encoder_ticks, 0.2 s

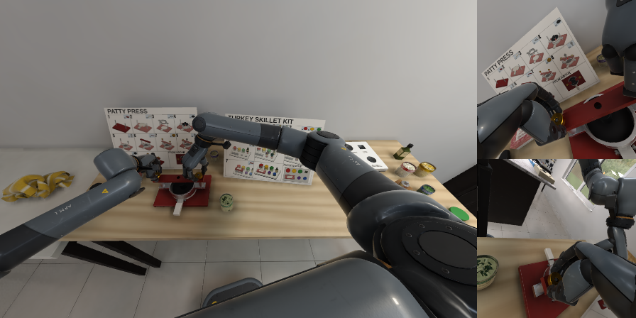R joints 64 33 -61 84 102 -72 -61, 536 32 127, 0 -1 -100, -44 90 -1, 22, tips 16 26 124, 25 64 125, 6 65 124, -14 42 57. L joints 35 65 -53 117 34 -61 62, 581 195 128, 0 -2 -100, -100 8 0, 22, tips 17 -27 124, 25 -66 125, 6 -66 124, -14 -42 57. Torso joints 792. Base. Camera 126 -21 645, 65 -18 -74, -27 -96 0
2772,2424,1354,3005,3210,1223,1350,22,16,26,124,25,64,125,6,65,124,-14,42,57,2448,2786,1445,3382,2437,1350,2748,22,17,-27,124,25,-66,125,6,-66,124,-14,-42,57,792,0,0,2048

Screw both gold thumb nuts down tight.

2732,2498,1336,3141,3092,1371,1629,7,19,38,121,25,58,123,6,62,123,-13,43,57,2475,2845,1434,3365,2620,1509,2457,7,18,-41,120,25,-59,123,6,-61,123,-13,-42,57,792,0,0,2048
